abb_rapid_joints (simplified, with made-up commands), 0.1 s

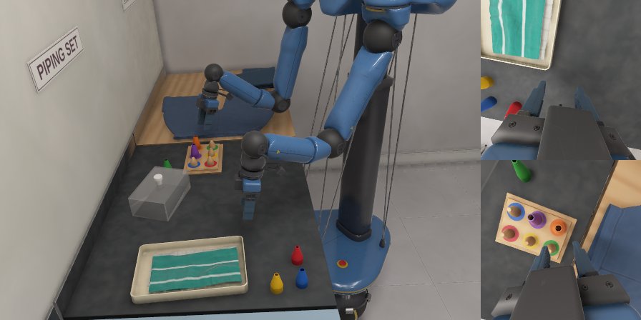R joints 16 6 122 2 -112 -16, 480 -322 920, 29 -5 -96, 1 -100 6, 47. L joints 5 28 90 3 -109 -29, 613 245 907, 15 -4 -99, -44 -90 -3, 58. Torso joints 656. Base. Camera 1080 1098 1692, -40 -75 -53, -86 51 -6
T_ROB_R: MoveAbsJ [15.6,6.5,122.4,1.6,-111.9,-15.7], v10, fine, tool0;
T_ROB_R: g_MoveTo 46.9;
T_ROB_L: MoveAbsJ [4.5,27.7,89.5,3.4,-108.7,-29.1], v10, fine, tool0;
T_ROB_L: g_MoveTo 58.2;
Set_torso [655.5];
Set_base [0.0,0.0,0.0];

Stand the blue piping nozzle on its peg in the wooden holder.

T_ROB_R: MoveAbsJ [15.3,2.8,125.8,0.2,-110.8,-16.3], v200, fine, tool0;
T_ROB_L: MoveAbsJ [8.9,26.5,90.5,3.6,-106.4,-24.5], v300, fine, tool0;
Set_base [0.0,0.1,0.0];
